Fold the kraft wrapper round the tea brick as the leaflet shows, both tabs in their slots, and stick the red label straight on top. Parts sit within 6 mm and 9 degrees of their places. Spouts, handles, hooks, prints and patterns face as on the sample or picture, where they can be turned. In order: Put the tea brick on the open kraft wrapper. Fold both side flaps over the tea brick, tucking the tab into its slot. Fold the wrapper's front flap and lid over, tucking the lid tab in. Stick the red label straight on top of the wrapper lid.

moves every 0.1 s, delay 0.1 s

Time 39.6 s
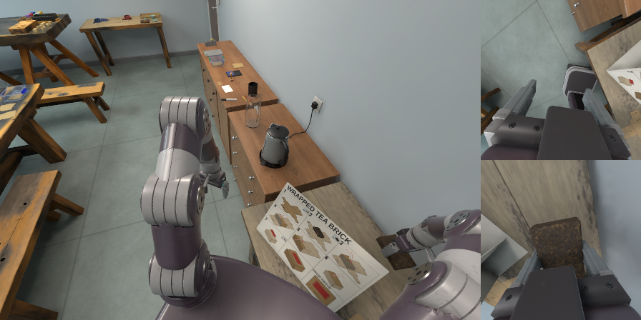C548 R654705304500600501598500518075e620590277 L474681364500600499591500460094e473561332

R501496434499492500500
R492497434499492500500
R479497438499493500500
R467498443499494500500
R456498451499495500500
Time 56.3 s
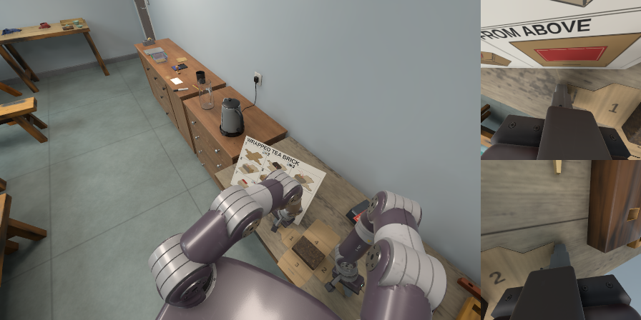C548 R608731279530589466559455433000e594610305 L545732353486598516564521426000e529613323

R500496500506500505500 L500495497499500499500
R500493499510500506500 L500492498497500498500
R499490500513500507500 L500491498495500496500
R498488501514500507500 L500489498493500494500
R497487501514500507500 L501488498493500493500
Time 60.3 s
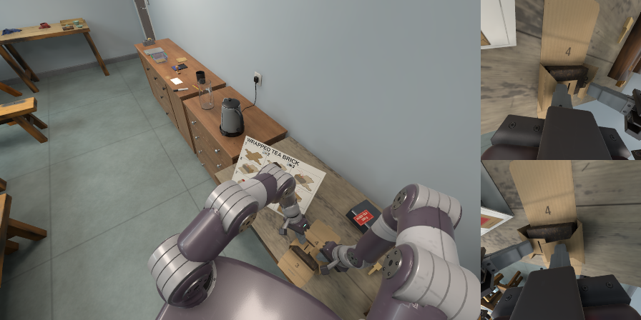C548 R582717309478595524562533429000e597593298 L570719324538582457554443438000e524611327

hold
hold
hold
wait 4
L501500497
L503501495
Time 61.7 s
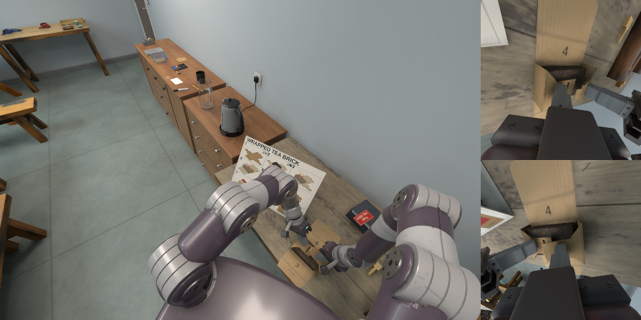C548 R582717309478594525562533429000e597593298 L572720322538582457554443438000e525611326

hold
hold
hold
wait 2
R497500501
R496501503
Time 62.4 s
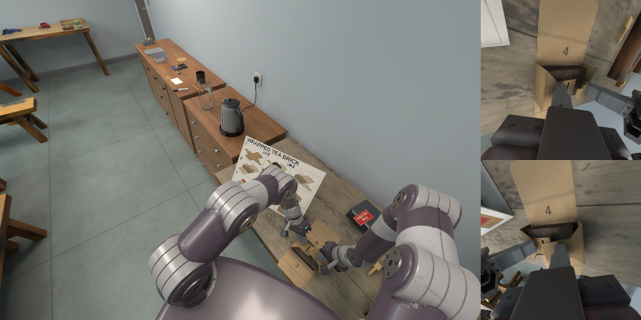C548 R582717309478594525562533429000e597593298 L571720322538582457554443438000e525611326

R496502504
R496502503
hold
hold
R499500499
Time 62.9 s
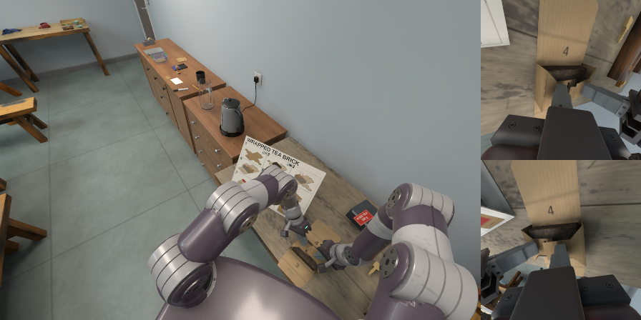C548 R581718311478594525562533429000e596594299 L571720322538582457554443438000e525611326

hold
hold
hold
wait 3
R499500499
R499501499
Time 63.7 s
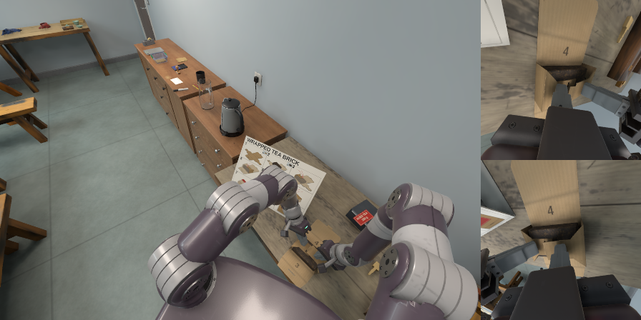C548 R581719311478594525562533429000e596594299 L571720322538582457554443438000e525611326

R499502499
R499502500
R498501501
R497500502
R497500501
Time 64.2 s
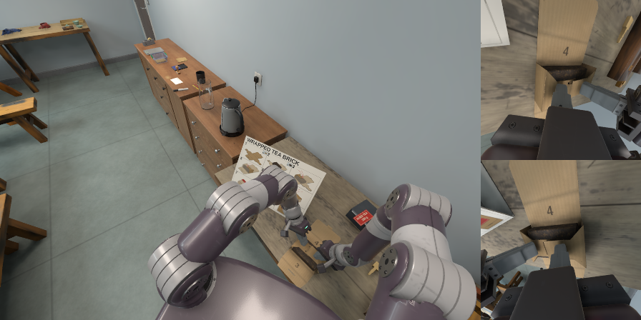C548 R580720311478594525562533429000e595595300 L571720322538582457554443438000e525611326

hold
hold
hold
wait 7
R498500500
R497500501
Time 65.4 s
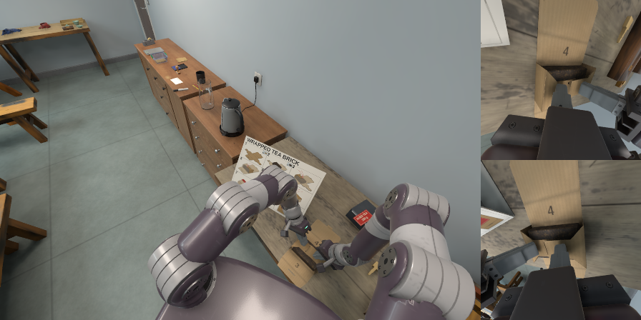C548 R580720311478594525562533429000e595595300 L571720322538582457554443438000e525611326

R497501501
R497501501
R497502501
R497502501
hold
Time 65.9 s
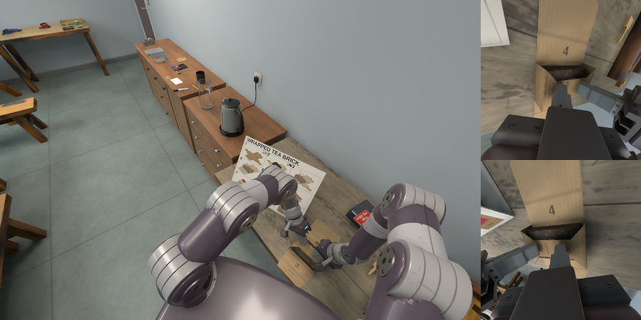C548 R579721312479595525562533429000e594596301 L571720322538582457554443438000e525611326

R498501500
hold
hold
hold
R503494501503493495500 L496494500505506499500
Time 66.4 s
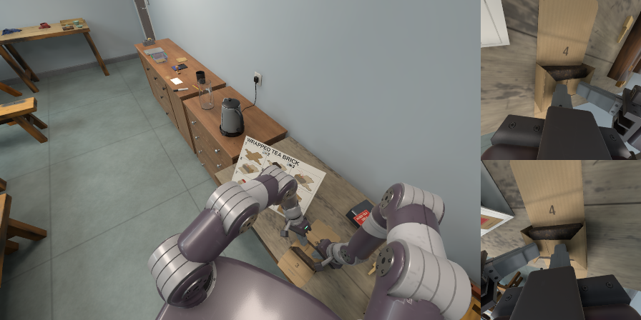C548 R579721312479595525562533429000e594596301 L571720322538582457554443438000e525611326

R509488502505486488500 L493489499510513499500
R515486507506478481500 L486486494515521500500
R519488513506472475500 L480487487519528500500
R523492520506468471500 L474490479519534501500
R524496524505466470500 L471495472517538502500
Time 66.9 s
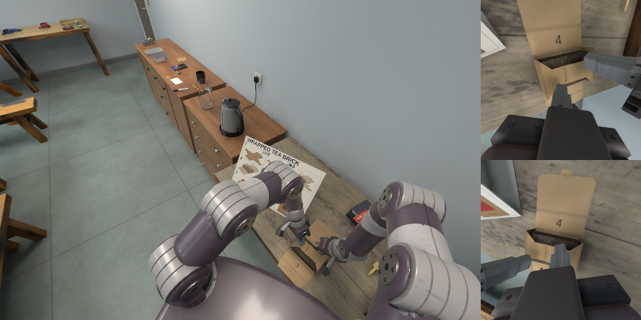C548 R588716318501595531593511464000e587591298 L564714318523592468521463410000e527598319

R526500529503464471500 L473501468515540503500
R529503533502463472500 L477506467513542503500
R531508537499463476500 L481510466511542503500
R532513539495465478500 L483514465510541503500
R533519540490470479500 L481520466512537501500
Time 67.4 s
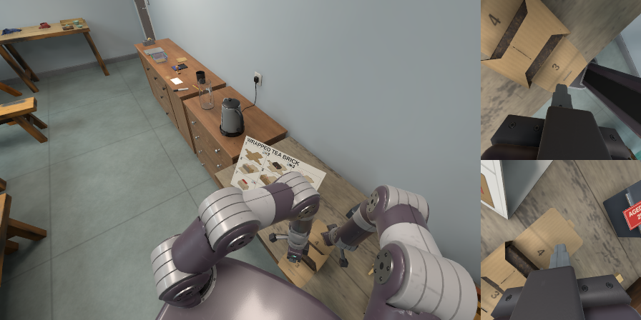C548 R603719336520590539590468528000e586598301 L552718301500598482453484413000e533595303

R531522537487476480500 L479524468513531498500
R524522531488482483500 L480526475512523497500
R516519523490488487500 L485525484509514497500
R508515512494494492500 L491522492504507498500
R502511504 L497517497
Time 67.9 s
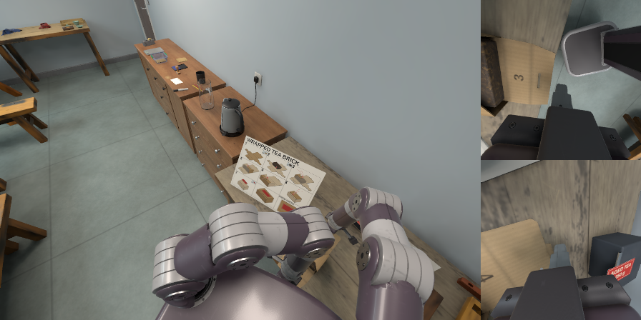C548 R615730349533590529567456559000e586613309 L544731291499600500424499435000e536604289

R500505501 L499509499500500499500
L499503499
hold
hold
R499501499
R499503499
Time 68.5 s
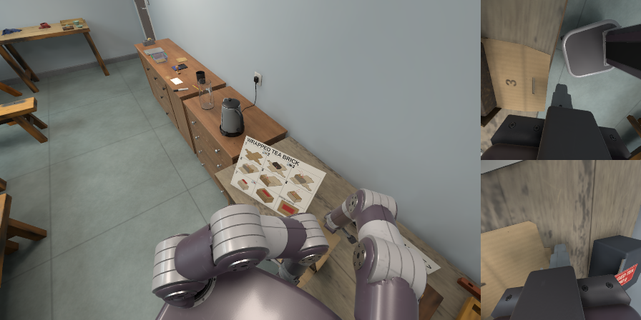C548 R615732350534589530567455559000e586614310 L544734290500600500424500435000e535607289

hold
hold
hold
R496502497 L502499503
R493502495 L503499505500499500500
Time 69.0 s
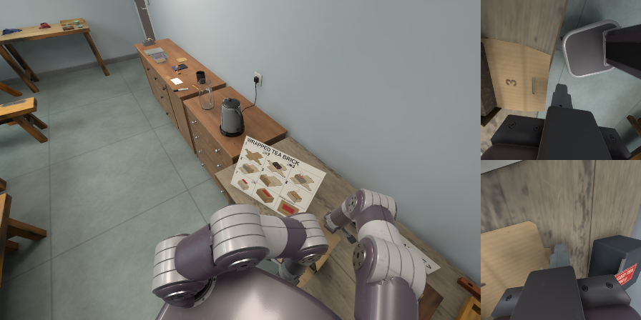C548 R615732350534589530567454559000e586614310 L545734291500600500424500435000e536607289

R491501493500499501500 L503499505
R490500492 L502499504
R492500493 L502499503
hold
hold
